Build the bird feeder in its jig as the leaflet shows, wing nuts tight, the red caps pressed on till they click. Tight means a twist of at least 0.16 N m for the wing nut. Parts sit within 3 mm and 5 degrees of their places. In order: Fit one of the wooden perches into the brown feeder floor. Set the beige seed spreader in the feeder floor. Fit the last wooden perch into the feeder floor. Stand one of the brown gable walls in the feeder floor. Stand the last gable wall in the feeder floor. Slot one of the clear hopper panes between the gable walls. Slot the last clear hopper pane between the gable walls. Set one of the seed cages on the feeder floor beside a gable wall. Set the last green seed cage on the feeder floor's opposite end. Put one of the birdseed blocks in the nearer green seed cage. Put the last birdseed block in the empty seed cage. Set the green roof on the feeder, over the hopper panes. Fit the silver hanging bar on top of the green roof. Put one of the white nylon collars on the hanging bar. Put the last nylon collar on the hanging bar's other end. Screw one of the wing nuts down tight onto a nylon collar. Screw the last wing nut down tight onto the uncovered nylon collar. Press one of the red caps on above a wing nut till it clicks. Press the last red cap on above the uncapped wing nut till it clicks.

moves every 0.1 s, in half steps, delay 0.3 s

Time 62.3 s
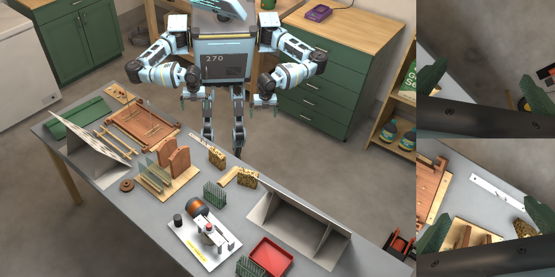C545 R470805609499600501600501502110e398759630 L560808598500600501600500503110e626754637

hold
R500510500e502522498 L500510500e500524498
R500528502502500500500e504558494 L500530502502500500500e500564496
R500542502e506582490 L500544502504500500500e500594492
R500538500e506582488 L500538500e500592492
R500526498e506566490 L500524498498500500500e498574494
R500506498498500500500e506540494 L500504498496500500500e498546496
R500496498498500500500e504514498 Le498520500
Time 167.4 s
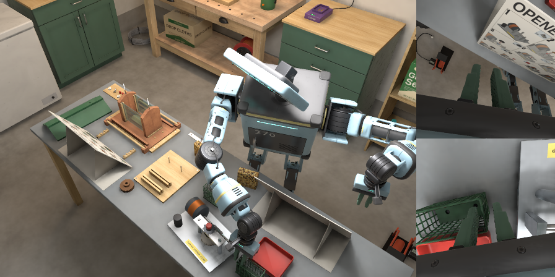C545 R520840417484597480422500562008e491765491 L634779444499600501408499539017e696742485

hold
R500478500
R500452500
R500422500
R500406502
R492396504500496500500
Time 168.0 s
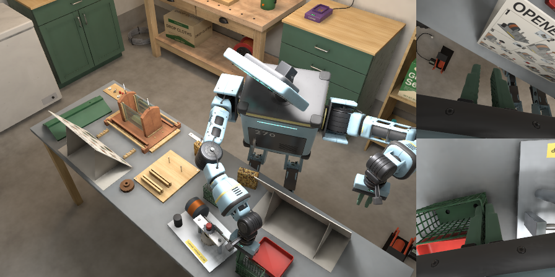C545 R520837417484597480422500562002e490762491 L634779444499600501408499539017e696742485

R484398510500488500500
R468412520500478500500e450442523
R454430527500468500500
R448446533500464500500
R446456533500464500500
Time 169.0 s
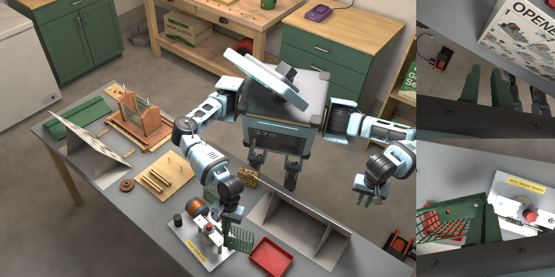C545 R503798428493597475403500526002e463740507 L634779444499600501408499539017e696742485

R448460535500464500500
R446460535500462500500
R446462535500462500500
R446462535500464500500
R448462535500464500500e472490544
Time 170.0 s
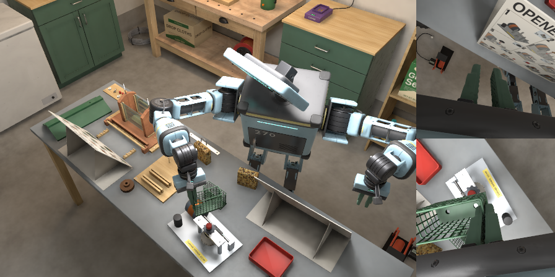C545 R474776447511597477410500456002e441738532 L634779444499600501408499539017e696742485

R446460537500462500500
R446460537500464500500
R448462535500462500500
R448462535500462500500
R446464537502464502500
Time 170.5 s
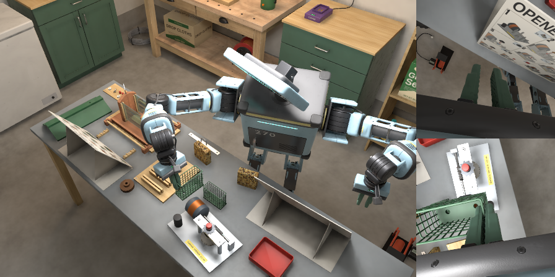C545 R459765457519597482431500427002e437738539 L634779444499600501408499539017e696742485

R446474537500464502500
R450492535500464500500
R462534526502474500500e490512518
R478568514502486500500
R490568506500494500500
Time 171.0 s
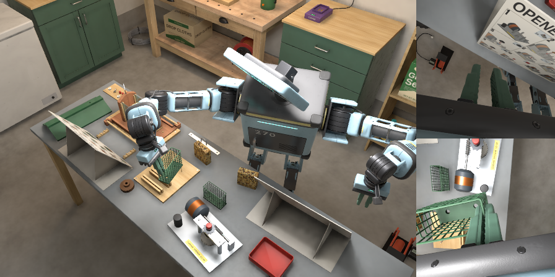C545 R443757469524597491464500407002e436737543 L634779444499600501408499539017e696742485

R498548500
R502524500
hold
hold
hold
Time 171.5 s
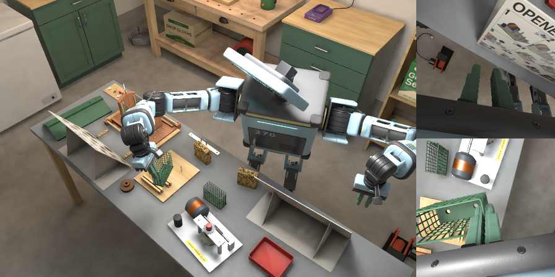C545 R440771470525597493470500405002e433743547 L634779444499600501408499539017e696742485

B500499500
B498497498
B496494496
B494491495
B492488493
B490485491
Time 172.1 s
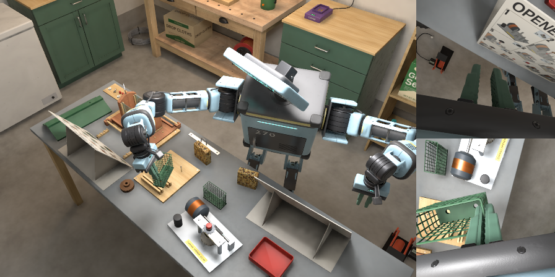C545 R440771471525597493470500405002e432743549 L633780444499600501408499539017e695742485

B488482490
B486479489
B484476487
B482474485
B481472483
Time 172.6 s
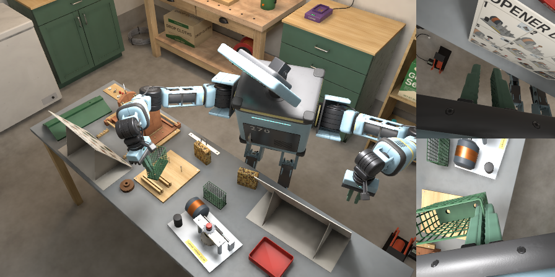C545 R431771483524597492467500406002e425743562 L623780450499600501409499542017e685742490

B480470482
B478468482
B477467481
B476465480
B475464479
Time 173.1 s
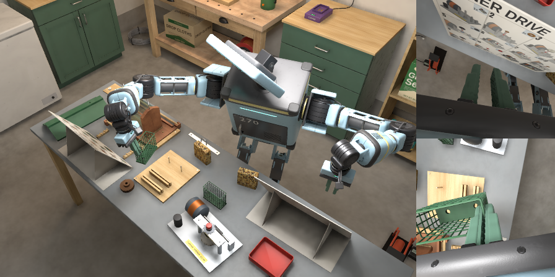C545 R414771507524597490461500408002e413743587 L604779462500600501412499548017e668742498

B475463479
B474462478
B474462478
B474462478
B474461477
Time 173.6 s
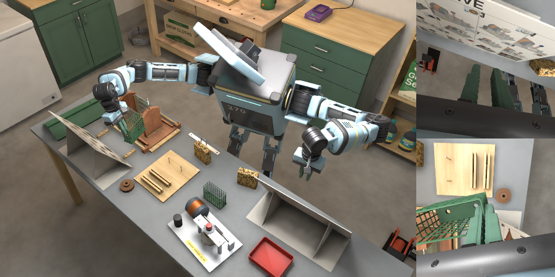C545 R396771539523597488454500411002e401743619 L582779479500600501416499555017e648742510

B474462477
B474463478
B474463479
B475464480
B476465480
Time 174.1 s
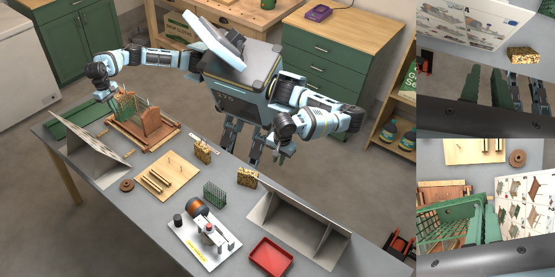C545 R378771575522597486446500416002e390743654 L558779499500600501421499562017e627742524

B478467481
B479469482
B480470483
B481472484
B483475485
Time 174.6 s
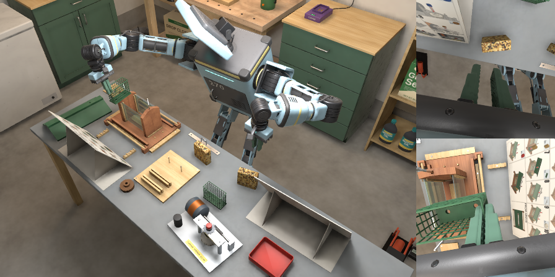C545 R366771609521597485440500420002e384743686 L539779520500600501426499567017e610742539

B485478487
B487480489
B488482490
B490485491
B493489493
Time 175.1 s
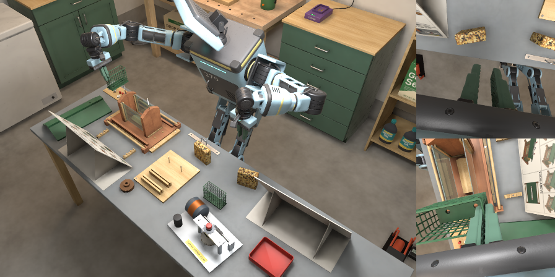C545 R358771634520597483436500423002e380743709 L526779535500600501430499572017e599742550

B495492495
R500500496502500500500 B496495497
hold
hold
hold
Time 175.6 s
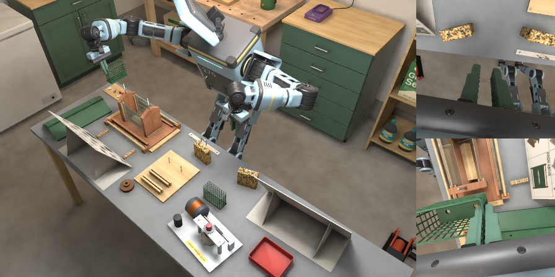C545 R355771646520597483434500425002e379743719 L520779542500600501432499573017e594742554

hold
hold
hold
R500528500
R500562500
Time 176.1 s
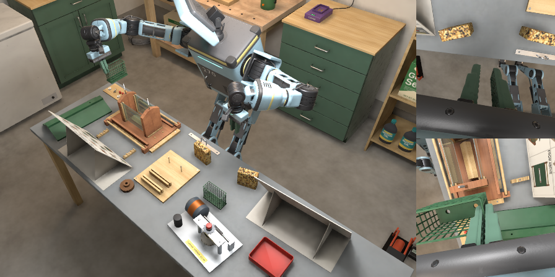C545 R355771646519597484434501425002e379743719 L520779542500600501432499573017e594742554

R500588502
R500600502
R500608502
R500608500
R498608502e500526508
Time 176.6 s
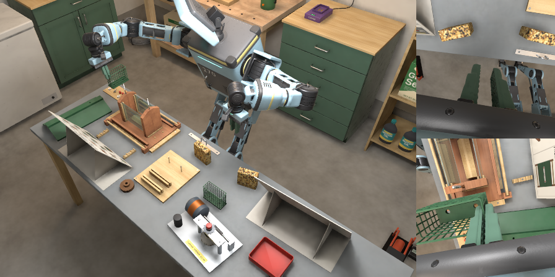C545 R355786646519597484434501425002e379750722 L520779543500600501432499573017e594742554

R500606502e500526504
R500602502
R500596502
R500574500
R500548500
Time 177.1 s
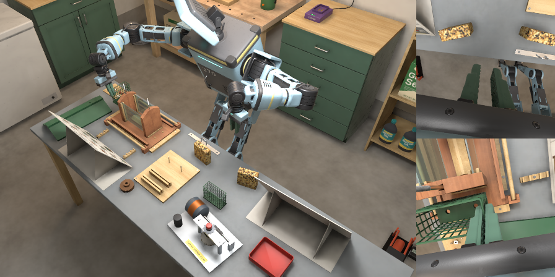C545 R355815647520597484434501425002e379759724 L520779543500600501432499573017e594742555

R500524500
hold
hold
hold
R500510500
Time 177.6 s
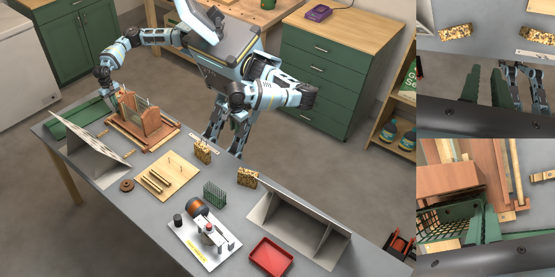C545 R355830647519597484434501425002e379763723 L520779543500600501432499573017e594742555

R502522498
R502522498
R500516500502502500500
R500512500
R500512500
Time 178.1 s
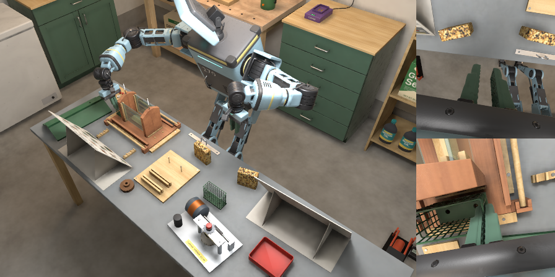C545 R355834647519597484434501425002e379764723 L520779543500600501432499573017e594742555

R500508500
hold
hold
R500502500500500500515
hold
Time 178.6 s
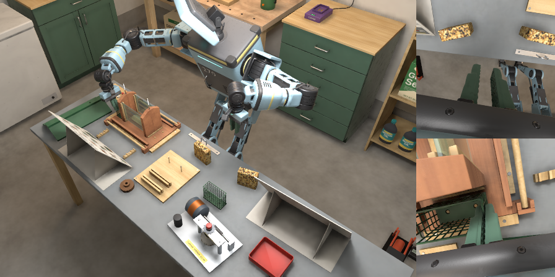C545 R355836647519597484433501426002e379765722 L520779543500600501432499573017e594742555

hold
hold
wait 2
R500476500 L486520486498498502507
R500448500 L470542472496498504500
R502428500 L458560460494496506500
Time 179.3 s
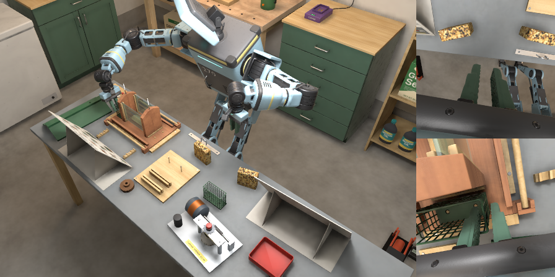C545 R355836647519597484433501426017e379765722 L520779543500600501432499573017e594742555

R504418502500502500500e500466512 L453570451492496508500
R514418510504512502500 L449574447490496508500
R526424520506524504500 L449574447490494510500
R532436526508530506500 L447574447490494510500e462512482
R534444526508532506500 L447574449490494510500e458510484
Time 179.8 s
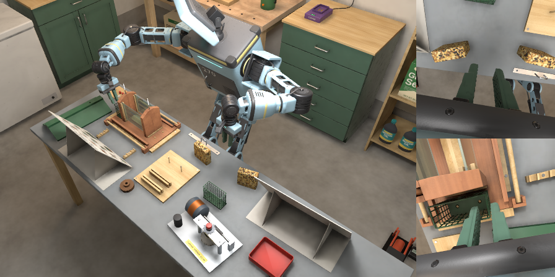C545 R356817648518597484430501429017e379758726 L509796531495600495430500571024e587745550

R536446526510532506500 L447574449490494510500
R538448528510532504500 L449576447490496508500
R536446526510534504500 L451570449490496508500
R536448528510534502500 L454564455492496508500
R538448528510532502500 L464550466494496508500
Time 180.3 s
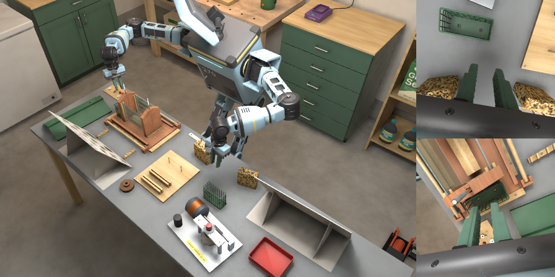C545 R366801655508599488412501453017e381753735 L495816517488598487426500567024e574749546

R538448528510532502500 L476534476
R538446528512532502500 L488516488496498502500
R536448526510532502500
R530458522508526502500 L500500500
R522470516508518500500
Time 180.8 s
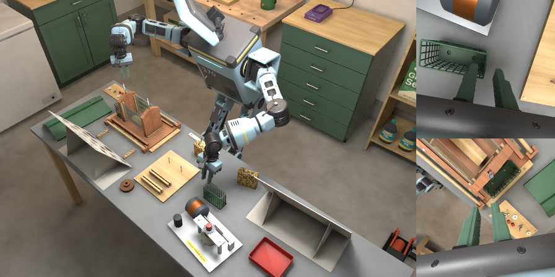C545 R376786663502600496402501482017e383750739 L487828509484597481424500565024e565755544

R512484508504510500500
hold
hold
hold
L500518500
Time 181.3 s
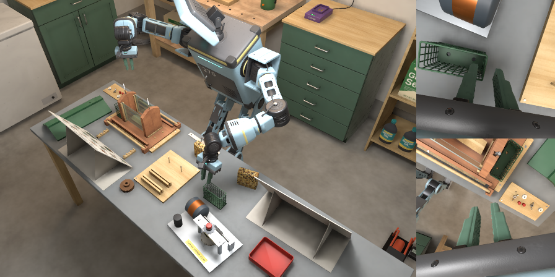C545 R381779666500600501400500497017e383748739 L487828509484597481424500565024e565755544

L500534500
L500544500502500502500
L500544500e490514498
L500538500500500500500
L500524500
L502514500
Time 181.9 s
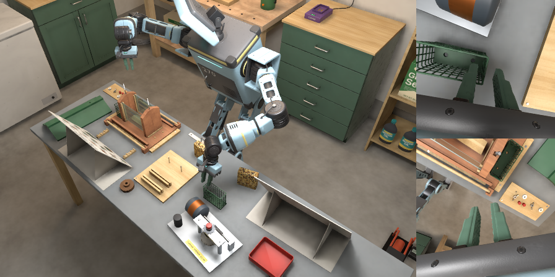C545 R381780666500600501400500497017e383748739 L487835509483597482424499565024e564758544

hold
hold
L498500500500500500476
hold
hold
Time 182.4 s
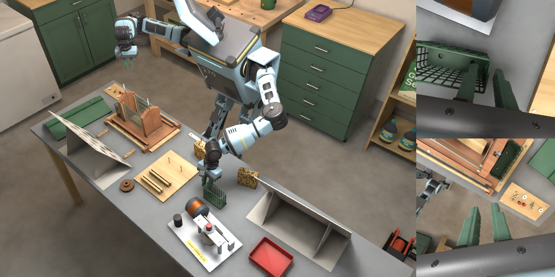C545 R381779666500600501400500497017e383748739 L487840509483597481424499565024e563759543

hold
hold
hold
L500478500
L498454504500502500500
L490436520500510500500
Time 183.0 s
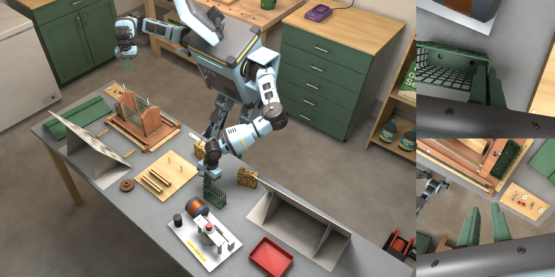C545 R381780666500600501400500497017e383748739 L487840509483597481424499565002e563759543

L478432542500518500500
L463438564500526500500
L453450579500534500500e482474500
L449458587500536500500e474474500
L451462589500536500500e470478500
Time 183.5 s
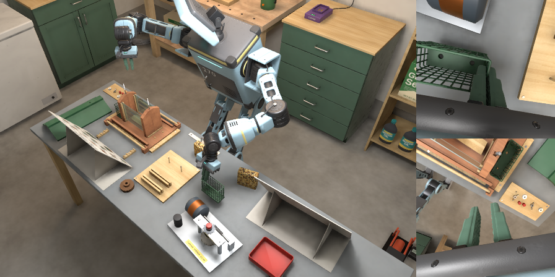C545 R381779666500600501400500497017e383748739 L483826515481597483430499572002e565753544

Re500496500 L451462587500536500500e468482500
L451462587500538500500e462478502
L451462587500538500500
L451464589502536500500
L451462587500536500500
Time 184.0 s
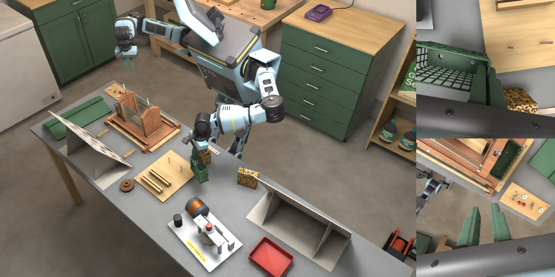C545 R381779666500600501400500497017e383747739 L470815539477597490459500591002e557747544

L451462587500538500500
L451464587500538500500
L451464587500536500500e438474515
L451462589500536500500
L453462589500536500500
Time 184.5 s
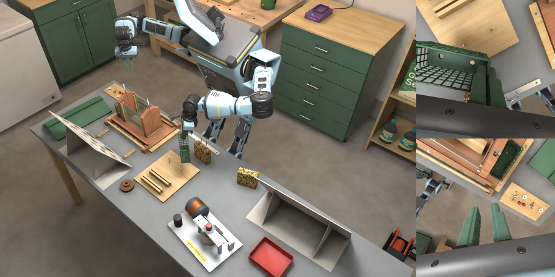C545 R381780666500600501400500497017e383747739 L457805563475597499493500600002e543742546

L453462587502536502500
L453464587502536502500
L453464587500536500500
L453462587500538500500
L453462587500538500500e434482543
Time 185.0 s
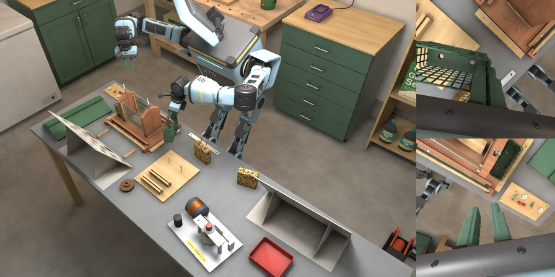C545 R381779666500600501400500497017e383747739 L444794587476597508528499596002e525737552

L455472586500536502500
L461506576500530502500
L469546560500524500500
L480576532500514500500
L494596510
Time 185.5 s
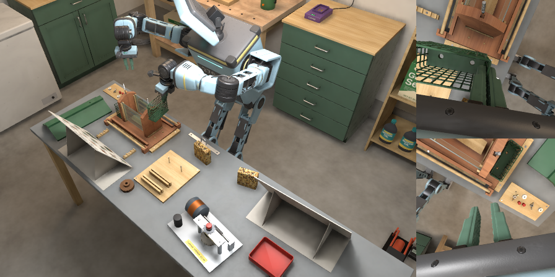C545 R381779666500600501400500497017e383747739 L431786611480597515559500581002e506735564

L500606500
L502604500
L502600500e494546498
L500592500e492542502
L500570500e494534502
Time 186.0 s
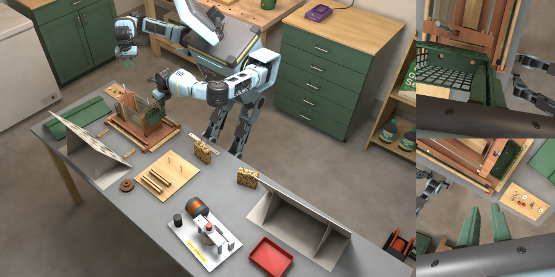C545 R381779666500600501400500497017e384747739 L428813617482597517566499575002e500749565

L500548500
L500524500
hold
hold
L500512498498502502500
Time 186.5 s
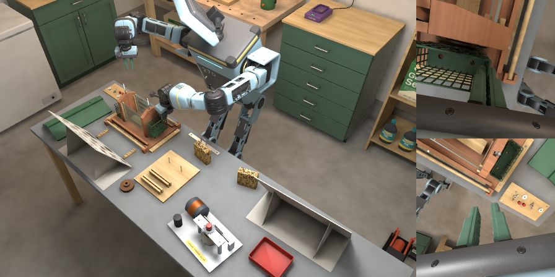C545 R381779666500600501400500497017e383747739 L428830617482597517566499575002e499757565

L500522498
L500522500
L500516500
L500514500
L500512500
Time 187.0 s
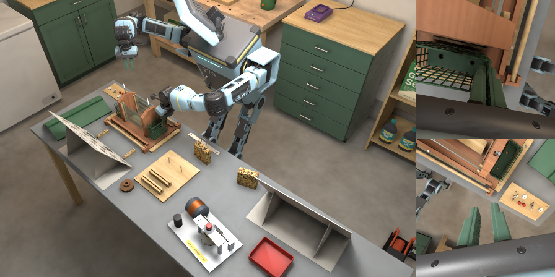C545 R381780666500600501400500497017e383747739 L428833617481597517566500575002e498759566

L500508500
hold
hold
L500504500500500500515
hold
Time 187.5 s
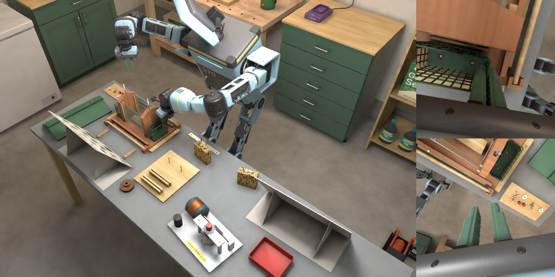C545 R381779666500600501400500497017e383747739 L428836617481597516566500575002e498761566

hold
hold
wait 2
L500472500
L500444498
L502424496500498498500
